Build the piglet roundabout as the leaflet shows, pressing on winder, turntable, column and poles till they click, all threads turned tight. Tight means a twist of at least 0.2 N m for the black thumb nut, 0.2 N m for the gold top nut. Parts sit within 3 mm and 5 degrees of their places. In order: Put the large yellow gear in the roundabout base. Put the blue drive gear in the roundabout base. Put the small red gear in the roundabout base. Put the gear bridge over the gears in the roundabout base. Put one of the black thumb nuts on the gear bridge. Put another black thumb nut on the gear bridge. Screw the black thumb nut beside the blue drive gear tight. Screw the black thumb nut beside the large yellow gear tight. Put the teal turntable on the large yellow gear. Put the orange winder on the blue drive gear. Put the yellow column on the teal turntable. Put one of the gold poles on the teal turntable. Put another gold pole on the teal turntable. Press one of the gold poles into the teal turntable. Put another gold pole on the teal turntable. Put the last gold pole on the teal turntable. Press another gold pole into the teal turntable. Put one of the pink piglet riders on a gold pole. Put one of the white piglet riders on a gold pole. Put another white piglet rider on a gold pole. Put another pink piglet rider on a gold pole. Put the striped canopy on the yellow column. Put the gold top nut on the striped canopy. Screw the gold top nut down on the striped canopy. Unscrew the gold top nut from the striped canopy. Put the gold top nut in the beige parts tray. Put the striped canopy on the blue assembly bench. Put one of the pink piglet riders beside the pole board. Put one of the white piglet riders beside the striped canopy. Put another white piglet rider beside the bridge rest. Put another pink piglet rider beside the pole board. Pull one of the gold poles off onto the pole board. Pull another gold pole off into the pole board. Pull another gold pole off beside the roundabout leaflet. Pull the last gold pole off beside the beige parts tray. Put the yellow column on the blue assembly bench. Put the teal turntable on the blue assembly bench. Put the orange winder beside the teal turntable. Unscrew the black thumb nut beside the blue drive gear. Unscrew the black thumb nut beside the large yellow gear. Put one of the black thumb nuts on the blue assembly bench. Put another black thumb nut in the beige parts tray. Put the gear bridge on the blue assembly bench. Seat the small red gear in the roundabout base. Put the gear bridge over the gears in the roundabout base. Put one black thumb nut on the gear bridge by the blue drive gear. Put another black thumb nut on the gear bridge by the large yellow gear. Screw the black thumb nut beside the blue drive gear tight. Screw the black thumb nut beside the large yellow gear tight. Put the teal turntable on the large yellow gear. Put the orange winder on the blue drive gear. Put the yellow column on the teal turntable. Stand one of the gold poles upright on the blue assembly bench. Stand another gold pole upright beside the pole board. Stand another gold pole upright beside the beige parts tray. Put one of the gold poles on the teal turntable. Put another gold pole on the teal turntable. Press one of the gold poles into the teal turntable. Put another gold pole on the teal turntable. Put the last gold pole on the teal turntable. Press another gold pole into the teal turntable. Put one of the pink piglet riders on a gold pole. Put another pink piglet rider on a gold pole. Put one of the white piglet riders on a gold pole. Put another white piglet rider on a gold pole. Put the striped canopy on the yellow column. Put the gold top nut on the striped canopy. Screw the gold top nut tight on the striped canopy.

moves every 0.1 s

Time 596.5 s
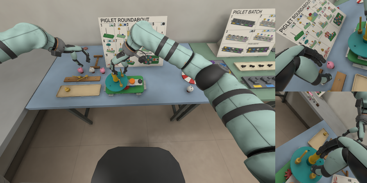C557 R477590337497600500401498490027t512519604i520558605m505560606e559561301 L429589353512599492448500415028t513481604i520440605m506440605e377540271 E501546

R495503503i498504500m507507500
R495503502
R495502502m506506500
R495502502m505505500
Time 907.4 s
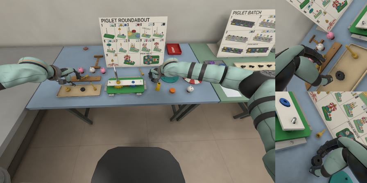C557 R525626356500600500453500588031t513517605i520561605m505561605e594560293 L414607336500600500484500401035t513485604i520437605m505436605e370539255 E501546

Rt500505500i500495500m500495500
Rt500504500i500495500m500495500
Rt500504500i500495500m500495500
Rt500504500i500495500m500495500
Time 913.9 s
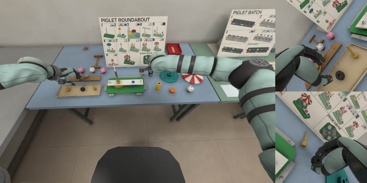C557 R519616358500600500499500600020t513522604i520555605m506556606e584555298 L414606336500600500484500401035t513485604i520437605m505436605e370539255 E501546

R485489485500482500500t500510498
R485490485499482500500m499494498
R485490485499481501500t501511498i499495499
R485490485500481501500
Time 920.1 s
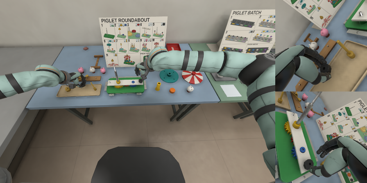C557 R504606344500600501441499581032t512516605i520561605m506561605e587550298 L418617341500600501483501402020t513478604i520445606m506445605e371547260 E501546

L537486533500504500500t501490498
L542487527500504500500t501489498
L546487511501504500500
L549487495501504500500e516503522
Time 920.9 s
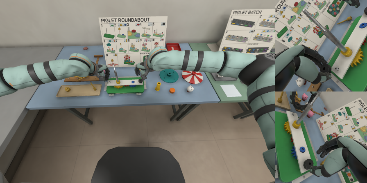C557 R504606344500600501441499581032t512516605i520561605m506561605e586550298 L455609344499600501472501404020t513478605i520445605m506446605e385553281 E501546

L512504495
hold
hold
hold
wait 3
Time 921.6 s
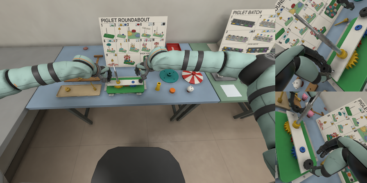C557 R504606344500600501441499581032t512516605i520561605m506561605e586550297 L456610343500600501471501404020t513478605i520445605m506446605e386555282 E501546

hold
L501499498500500499500
L501501497499499498500
L501502497499499498500
L501503498500500499500
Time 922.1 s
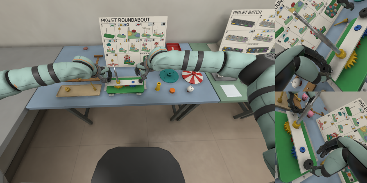C557 R504606344500600501441499581032t512516605i520561605m506561605e586550297 L457611342502600500472501404020t513478605i520445605m506446605e386555281 E501546

L501504499
L501504499
L500503499
L500503499
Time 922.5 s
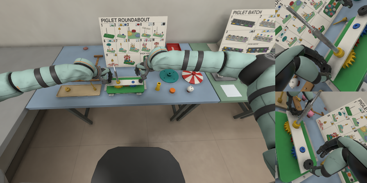C557 R504606344500600501441499581032t512516605i520561605m506561605e586550297 L457614342502600500472501404020t513478605i520445605m506446605e386557281 E501546

hold
hold
hold
L500500499
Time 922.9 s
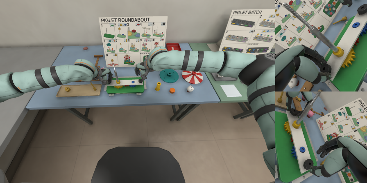C557 R504606344500600501441499581032t512516605i520561605m506561605e586550297 L457614342502600500472501404020t513478605i520445605m506446605e386557281 E501546

L500502499
hold
hold
R500498499500495500500i500501500m500501500 L500499499t501492498i500505499m499504499
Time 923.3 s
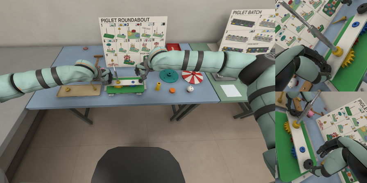C557 R504606344500600501441499581032t512516605i520561605m506561605e586550298 L457615343502600500472501404020t513478605i520445605m506446605e386558281 E501546

R500498499500489500500 Lt500497500i500502500m500501500
R501498499500485500500 L500498499t500501500i500499500m500499500
R501498499500483500500 L500496499t500501500i499499500m500499500
R500499499500483500500 L500484499t500502500i499498500m500498500
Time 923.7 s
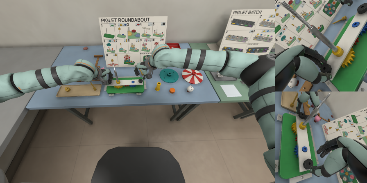C557 R504605344500600501425499566033t512516605i520562605m506562605e588550297 L457615342502600500472501404023t513479605i520443606m506444605e386557281 E501546

R500499498500483500500 L500472499500499500500t500502500i500498500m500497500
R501498498499483500500 L500477498500493500500t500505500i500494500m500494500
R502498498499483500500 L501488498500486500500t500504500
R501498499500483500500 L501495499500482501500
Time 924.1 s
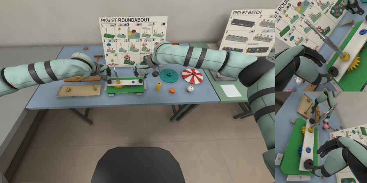C557 R504605344500600500411500545033t512516605i520562605m506562605e588552297 L457607342502600501483501402031t513483605i520439606m506439605e387553282 E501546

R501499499500483500500 L501499499500481501500t500501500i500499500
R501499498500483500500 L502500499500481501500
R501499498500483500500 L501499499500482501500
R500499498500483500500 L501499499499482501500
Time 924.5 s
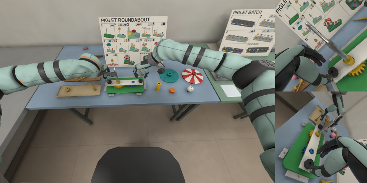C557 R504606344500600500402500520033t512516605i520562605m506562605e586555297 L457607342501600501511501401033t513484605i520437606m506438605e391554286 E501546

R500499499500483500500 L501500499499481500500e515498513
R501502499500487500500 L501500498500481501500
R501505499500492500500 L501499499500482501500
R500503498500496500500 L501499499500483501500
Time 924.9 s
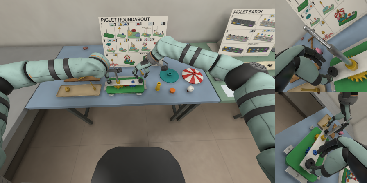C557 R504607343500600500400500500033t512516605i520562605m506562605e582558298 L457607342500600500539500408033t513484605i520438606m506438605e397553291 E501546

R500500498 L501499498500485501500
L501498499500492500500
L501499499500498500500
hold
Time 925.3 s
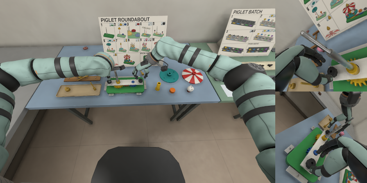C557 R504607343500600500400500499033t512516605i520562605m506562605e582558298 L457607342500600500551500414033t513484605i520438606m506438605e400552293 E501546

hold
R500507500500499500500 L500507498
R499515500501499499500e493507500 L500515498
R499515500e494506500 L500515499
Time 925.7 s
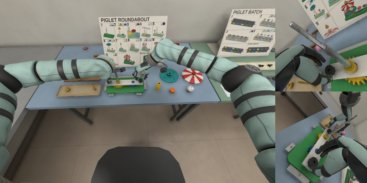C557 R504611344501600500400501498033t512516605i520562605m506562605e581560298 L457611342500600500551500414033t513484605i520438606m506438605e400554293 E501546

R500511499 L500511499
R501506499 L500506498
hold
hold
L501498499
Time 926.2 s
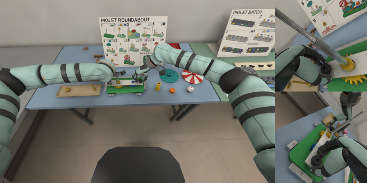C557 R504615344501600500400501498033t512516605i520562605m506562605e580562298 L457615342500600500551500414033t513484605i520438606m506438605e401557293 E501546

Rt500504500i500497500m500497500 Lt500496500i500505500m500503500
R500498498500500501500t500506500i500495500m500494500 Lt500494500i500507500m500506500
Ri500495500 L501497499t500494500i500507500
R500498498t500505500i500495500m500494500 Lt500494500m500505500
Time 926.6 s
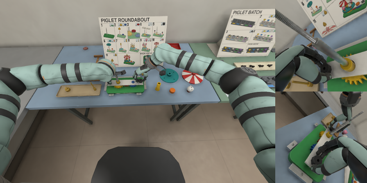C557 R504614344500600500400500498024t512521605i520558605m506557606e581562297 L457615342500600500551500414023t513479605i520443606m506443606e401557293 E501546

R500498498499504500500t500503499i500499499m500499499 L501498499500503500500t500496499i500504499m500502499
R501499499500523500500t501507498i499498499m499498498 L501499499500522499500t500491498i499506498m500504498
R501499499500543499500t502511497i499497499m499496498 L500499499500543499500t501487496i499508497m500506497
R500498497500550500500t502511497i499495499 L499498498501551500500i499507498
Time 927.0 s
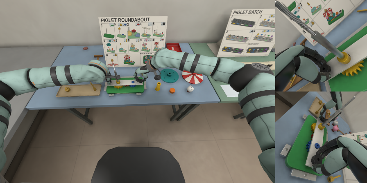C557 R504615344501600499409501541021t512523604i520557605m505557605e585558297 L457615342500600499511499401020t513477604i520445605m506444605e394557288 E501546

R499498496500550501500t502511497m500495499e504492500 L499498498501551500500t501487496i499508498m499507498
R499498497500550501500t502511497i499493498m500494498e495507501 L500498499500551500500
R499497499501551500500m500493498 L500499499499551499500
R499497499501551500500 L500498499499550499500m500507498
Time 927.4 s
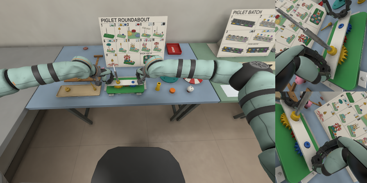C557 R504615344500600499463501593020t511524604i520556605m505556605e584557297 L457615342499600499438498422019t513477604i520445605m505444605e386553281 E501546

R499498499501549500500 L499498499500548499500
R499497499501538499500 L500498500501538498500
R500497499501520499500 L501498500501520498500
R500497499501506499500
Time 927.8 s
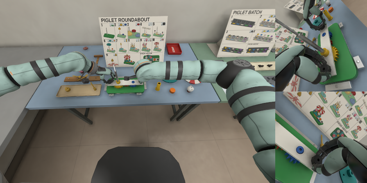C557 R504615344499600500507500600020t511523604i519556605m505556605e575557300 L457615342500600500410501456019t514477604i520446605m505445605e387554282 E501546

L501498499
hold
R500497499500498500500t502507499i500497500m500497499 L501498499500498500500t500492498i500504499m500503499
R500497499500496500500t500501500i500499500m500499500 L501497499500496500500t500499500i500501500m500501500
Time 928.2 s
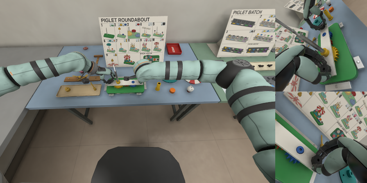C557 R504615344500600500505500600021t511523604i520556605m505556605e574557300 L457615342500600500411500454020t514478604i520446605m505445605e386554281 E501546

R500497499500486500500t500499500i500501500m500501500 L500498499500486501500t500501500i500499500m500499500
R500498499500469500500t500499500i500502500m500502500 L500499498499469501500t500501500i500498500m500498500
R501499498500457500500t500498500i500503500m500503500 L500499498500457500500t500502500i500497500m500498500
R502499498500452501500 L501498498500452500500t500503500i499497500m500498500
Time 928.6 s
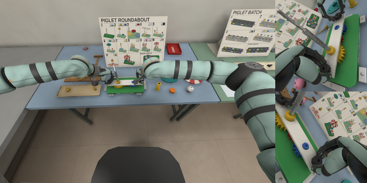C557 R504615344501600500457501590026t511521604i520559605m505559605e582558298 L457615342500600499444499417025t513480604i520442606m505442606e385551281 E501546

R502499499499450501500i500501500m500502500 L501498499501450500500i499497500m500497500
R502499500500450501500t500498500 L501498500501450500500i499498500m500498499
R501498501500450501500 L501498500501449500500i500498500
R501498501500450501500t501498500m500501500 L501499499501449501500e532504526
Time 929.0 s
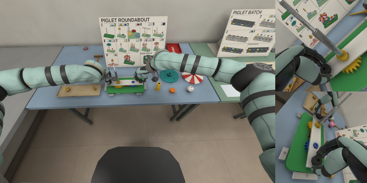C557 R504615344501600500406501535028t511519604i520559605m505560605e586557297 L457615342502600500517499402029t513482604i520440606m505439605e392555287 E501546

R500498499500451502500i500501500 L501498499500452502500
R499498498499469502500 L501497499500470502500
R499498498499489501500 L501498498500489502500t499501500
Ri500501500 L500498498500498501500
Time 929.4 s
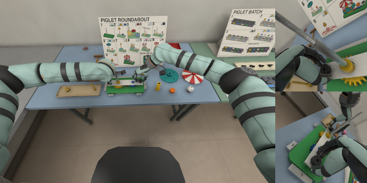C557 R504614344499600500400499498030t512518604i520560605m505561605e580562297 L457614342500600500552500415030t513482604i520439606m505439605e401555293 E501546

L500498498
Rt501503500i500498500m500497500 Lt500497500i500504500m500502501
R501499499501500499500t501505500i500496500m500495500 L500499498t500495500i500506500m500504501
Rm500495500 L500499498t500495500i500506500m500504500
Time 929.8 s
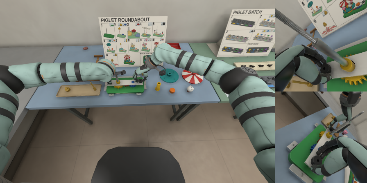C557 R504614344500600500400500498025t513521604i520558605m505558605e580562298 L457614342500600500552500414024t513479604i520443606m505442606e401555293 E501546

Rt500504500i500496500m500496500 Lt500495500i500502500m500505500
R501499498500504500500t500502499i501500500m500499499 L500499498499503500500t500498499i500503499m500501499
R501499498500519499500t500507498i500498499m500497498 L500499498499518500500t500495499i499505499m500503499
R501499499500535499500t501512497i499496499m500494498 L500499498500535500500t500493498i499507498m500503498
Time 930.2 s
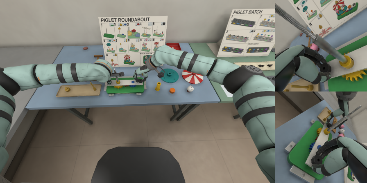C557 R504615343502600500402502518021t512523604i520557605m505557605e583560297 L457615342500600499535499406021t513477604i520443606m505443605e398555291 E501546

R500498498500542500500i499495499m500493498 L500499498500542500500t500492498m500504498
R500497498500543500500t502511497i499494499m500493498 L500499498500544500500t500491497i499507498m500505498
R500498498500543500500 L500498498500544500500t500490497i499508498e480491483
R500498498501543500500 L500498498500544499500
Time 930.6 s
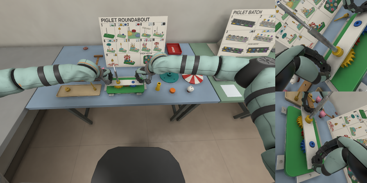C557 R504615343501600499433502574020t512524604i520556605m505556605e586553297 L457615342499600499470499405020t513476604i520444606m505443605e388553283 E501546

R500498498501544501500 L500499498500544499500
R500498499501544500500 L500499498500544499500t501491498
R500498499500543499500 L500498499500544499500
R500498499500540499500 L500498500500540499500
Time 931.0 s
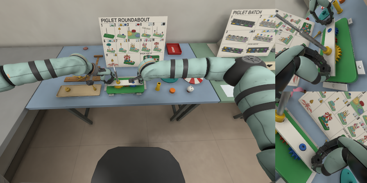C557 R504615344500600499492501600020t513524604i520556605m505556605e578553300 L457615342499600499417499444020t512476604i520444605m505444605e386550281 E501546

R500497499501525499500 L501498499501525499500
R501497499501509499500
Lt501492498i499506498m500504499
R501498498 Lt501494498i499505498m500503499
Rt502509498i499496499m500495498 Lt501495499i499503499m500502500
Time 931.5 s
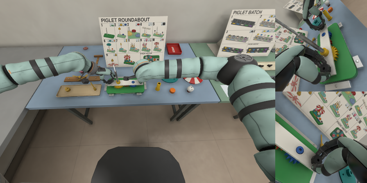C557 R504615344501600500507500600020t513523604i520556605m505556605e573553301 L457615342500600500410500456020t513477604i520445605m505444605e387552282 E501546

R501498498500497500500t500503500i500499500m500498500 L501498499500498500500t500498500i500501500m500501500
R501497498499492500500t500499500i500501500m500501500 L500498499500492500500t500500501i500499500m500499500
R501498498499477500500t500499500i500501500m500501500 L500498498500476501500t500501500i500499500
R500499499500462501500t500498500i500501500m500502500 L501499498500462501500t500502500i500498500m500498500
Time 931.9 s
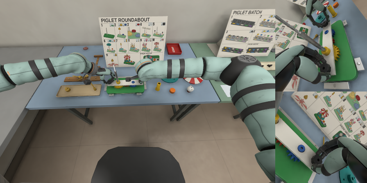C557 R504615343501600499490501599023t513522604i520557605m505557606e577554300 L457615342499600500419499441023t513478605i520443605m505442605e386549281 E501546

R501498499500454501500t500497500i500502500m500502500e524499493 L501499498500455500500t500503500i500498500m500498500
R501499498500451500500t500497500m500502500 L501498499500451500500t500503500i500498500m500497500
R501498499500451500500i500502500 L500497500501450500500
R502498500500452501500t500499500m500501499 L501497500501451500500m500499499
